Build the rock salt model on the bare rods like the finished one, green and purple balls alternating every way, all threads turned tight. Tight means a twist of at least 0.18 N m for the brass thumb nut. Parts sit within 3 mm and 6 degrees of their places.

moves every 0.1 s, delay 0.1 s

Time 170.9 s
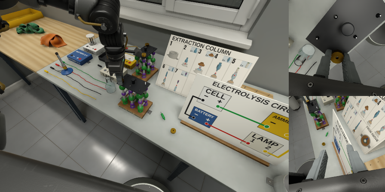C551 R599559304444564552568500573041e659542214 L474605358499600500487500401023e423509333 E513550

L503499501500558499500
L503499501500558499500
L502499500499546499500
L502499500499524499500
hold
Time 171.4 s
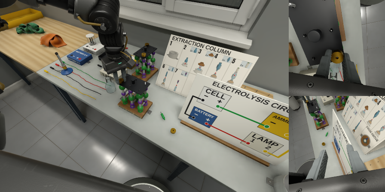C551 R599559304444564552568500573041e659542214 L474605358500600500415500448023e424508332 E513550

hold
hold
L502499500500500500510
hold
hold
hold
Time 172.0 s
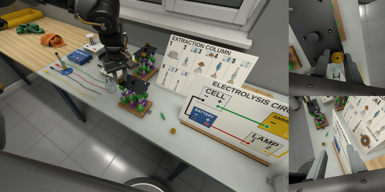C551 R599559304444564552568500573041e659542214 L474605358500600500413500451034e424508332 E513550

L499500500500487500500
L499500500500466500500
L500500500500450500500
L500500500500443500500e496507503
L500500500500442500500
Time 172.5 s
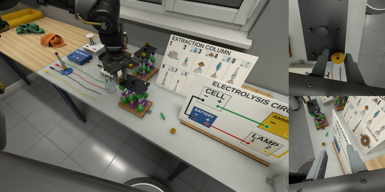C551 R599559304444564552568500573041e659542214 L474605358500600500447500415033e423511333 E513550

L500500499500442500500
L499500499500442500500
L499500500500443500500e497506502
L500500500500443500500
L500500500500442500500
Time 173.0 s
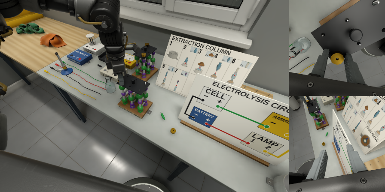C551 R599559304444564552568500573041e659542214 L474605358500600500534500406033e421514335 E513550

L500500500501442500500
L499500500500442501500
L500500500500442500500e502498500
L500500500500442500500e502494498
L500500499500443500500
